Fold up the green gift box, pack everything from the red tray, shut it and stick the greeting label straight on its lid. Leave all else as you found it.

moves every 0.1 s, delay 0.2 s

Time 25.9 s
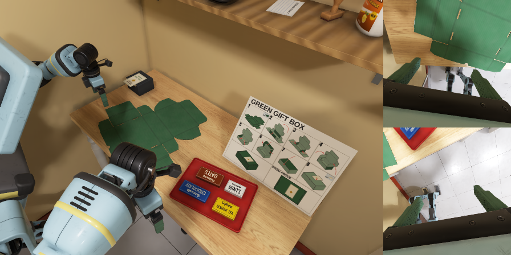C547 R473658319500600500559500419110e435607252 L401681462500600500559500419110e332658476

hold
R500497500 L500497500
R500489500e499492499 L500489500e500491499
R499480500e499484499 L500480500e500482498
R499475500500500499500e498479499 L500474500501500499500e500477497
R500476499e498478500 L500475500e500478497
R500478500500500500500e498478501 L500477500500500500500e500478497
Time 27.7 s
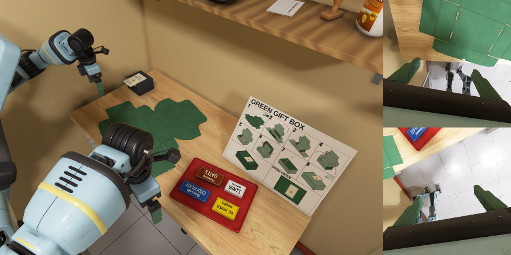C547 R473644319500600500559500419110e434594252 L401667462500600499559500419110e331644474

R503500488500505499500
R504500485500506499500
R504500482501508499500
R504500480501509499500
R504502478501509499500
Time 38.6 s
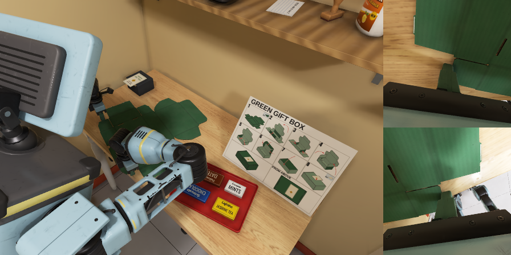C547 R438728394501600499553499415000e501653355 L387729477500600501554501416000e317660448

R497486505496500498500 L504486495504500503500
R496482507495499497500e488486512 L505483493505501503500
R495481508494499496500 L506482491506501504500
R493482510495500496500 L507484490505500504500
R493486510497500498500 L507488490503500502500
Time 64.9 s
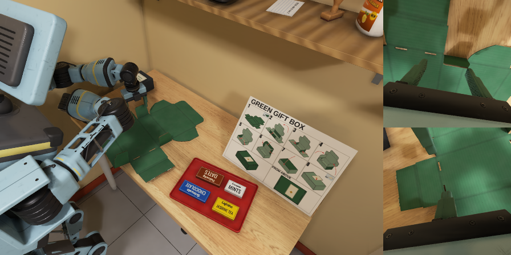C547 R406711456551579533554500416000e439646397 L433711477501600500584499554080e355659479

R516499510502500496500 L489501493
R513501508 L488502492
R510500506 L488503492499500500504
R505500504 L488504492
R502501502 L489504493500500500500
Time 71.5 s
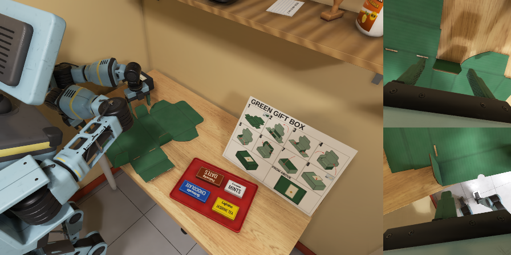C547 R383713443524596517558500418000e438648398 L437715483500600500581500558090e360660477

hold
hold
R500509501500500499500e498512499 L500510499
R500516503e497522498 L499518498
R502513504 L496514497
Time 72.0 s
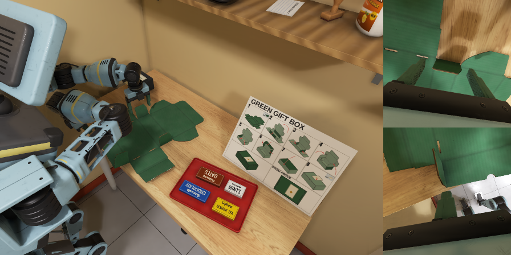C547 R383716444524595517558500419000e437653398 L437716483500600500581500558090e360661476

R505505504501500500500 L493505496
R505501503 L494499496
R503500502 L495498496
R504497503502500498500 L496495496
R506493504503500495500 L494493496
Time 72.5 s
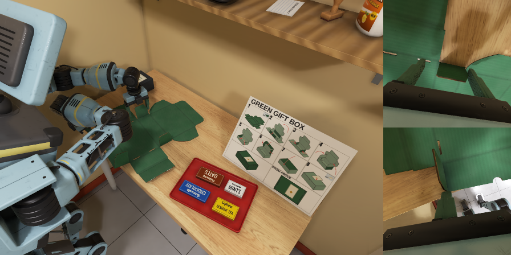C547 R385720445525595518558500419000e437657397 L434720481500600500581500558091e357663478

R509490506505500493500 L493491495
R512489509506500491500e499496501 L491490493
R516489511507501490500e499501500 L489490491
R518490512507501490500 L487492490
R520491514508500489500e500501500 L484494489
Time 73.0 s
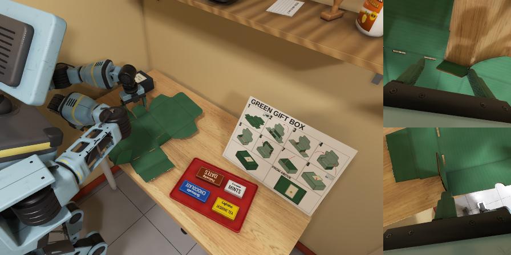C547 R389714448536590526558500419000e436655398 L431714478502600501581498558092e353661480

R520493514508500489500e501505499 L483496488499500502488
R519495513508501489500e499504500 L484497488
R520497514508501489500e499503500 L485500489498500503492
R520500514505500492500e502503499 L485504490
R519502513e505501498 L486507490
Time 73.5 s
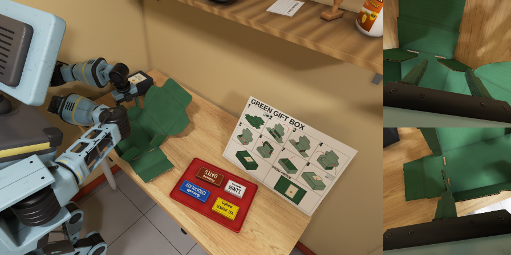C547 R397710455552577538558500419000e436655398 L424709473502600501581498558075e347661483

R516504511e507500497 L485509490
R513504508e505500498 L485511490498500502503
R509504505 L486512491
R505504503 L488512492498500503500
R502504502500501500500 L492512494
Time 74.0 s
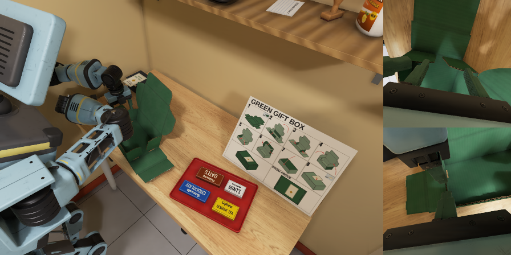C547 R404710459554574539558500419000e438655397 L418710469503600501581497558074e341662485

L495512497498500503496
L499512497
R502504501 L501512496498501503489
L502511496
L501512499
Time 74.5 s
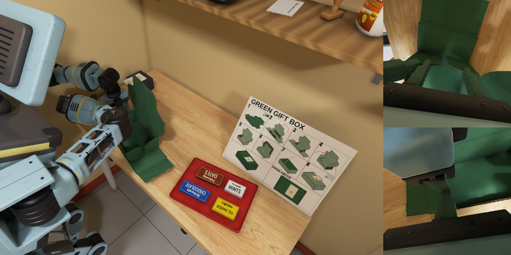C547 R404710460555574539558500418000e438655397 L416711466502600501581498558064e340663485

hold
L500512500
L501512500499500502500
hold
hold
R491496490
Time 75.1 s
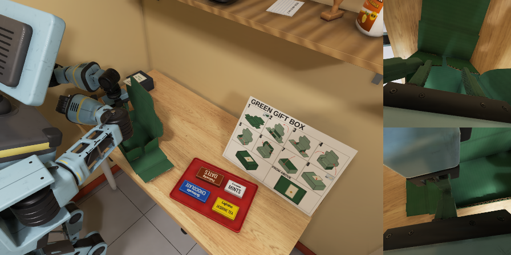C547 R404710459555574539558500418000e438655397 L416711466501600501581498558064e341663485

R483489477498500502500
R493488465496499505500e515488495
R512494457495500507500e531475488 L500512501
R523498454493500509500e538465482
R526499453492501510500e541470476
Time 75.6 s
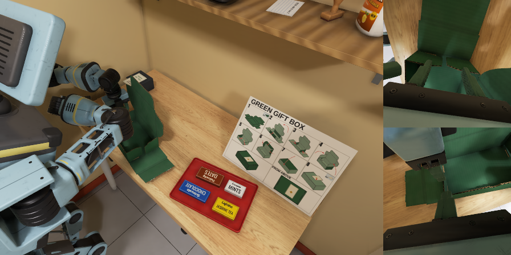C547 R401706448551578537559500419000e444650395 L416711466502600501581498558064e341663485

R528499454492501510500e544484469
R530500455492500510500e545496463
R533500458493500509500e544499458
R536501460493501509500e544500451
R539502463493501509500e540500446
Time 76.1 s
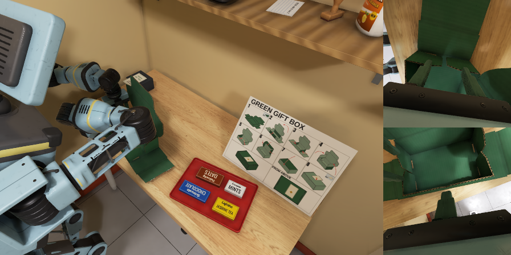C547 R415705423536589527559501419000e468642377 L416711466501600501581498558064e341663485

R540503466493500509500e536500441
R542502469493500509500e531506437
R543502470493500509500
R543503470493500509500
R543503471493500508500
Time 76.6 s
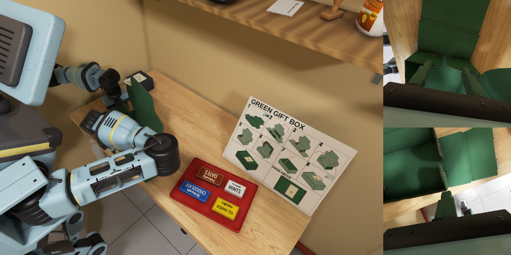C547 R436705403521597516558501419000e486644344 L416711466502600501581498558064e341663485

R545505474493500508500
R546508478494500508500
R548512484495500507500e499501463
R545517490495500506500
R535527495496500504500
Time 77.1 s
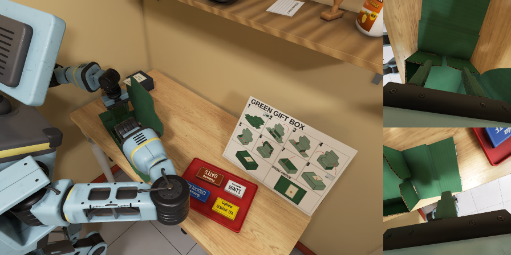C547 R459708389505600505558501419000e489645316 L416711466501600501581498558064e341663485

R522535498
R512524500499500500500
R504509501
hold
hold
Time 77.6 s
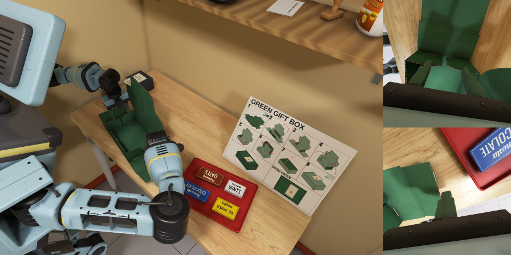C547 R473720386500600500558500419000e488650313 L416711466501600501581498558064e341663485

hold
hold
R502501502
R502501503
hold
hold
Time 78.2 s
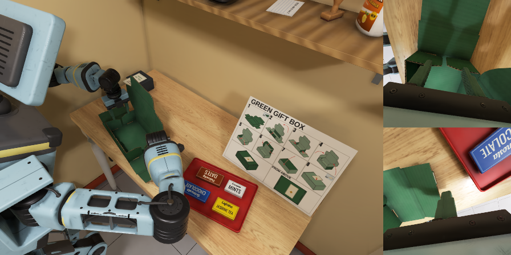C547 R473720386501600500558500419000e488650313 L416711466501600501581498558064e341663485

hold
R501514501
R500524502500500501500
R497515505501500502500
R495498510504500502500
R495485512510500503500e500492490
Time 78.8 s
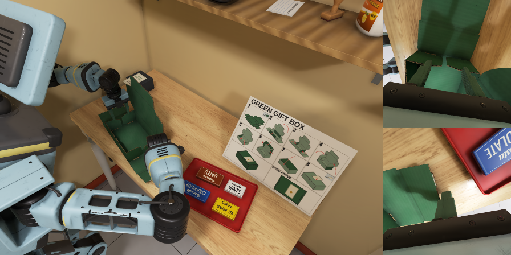C547 R472726387499600500558500419000e488653314 L416711466501600501581498558064e341663485

R495477514515501504514
R494472517517501506510
R493472519518501507528
R492475520518502507500
R490477521518502507538
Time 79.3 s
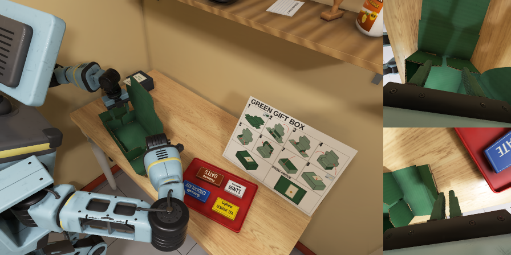C547 R469716393492597522557523421010e487649305 L416711466501600501581498558064e341663485

R490482522518502506500
R490488524518504504525
R488494525518506502500
R485499526517507501510
R483503526516508499500
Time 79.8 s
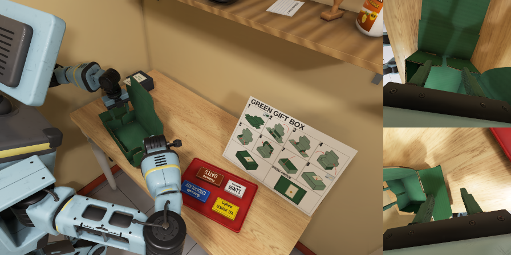C547 R463706404486583554549553431066e486651300 L416711466501600501581498558064e341663485

R482505527515509496500
R481505528512510493500e500526526
R481504529510511491495e499529535
R485505524507512489500e497530537
R490508518504511488486
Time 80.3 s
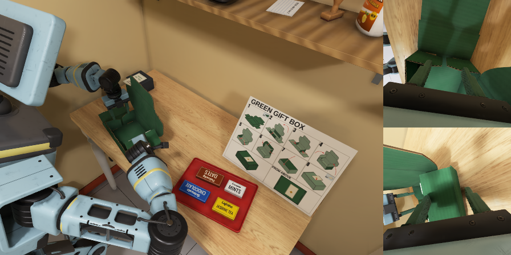C547 R454706418502566575543567440074e486663311 L416711466501600501581498558064e341663485

R494508512497507488500
R496509508490503489495
R498510506486501490500
R498513505485500490496
R499516504485499490500e497495532
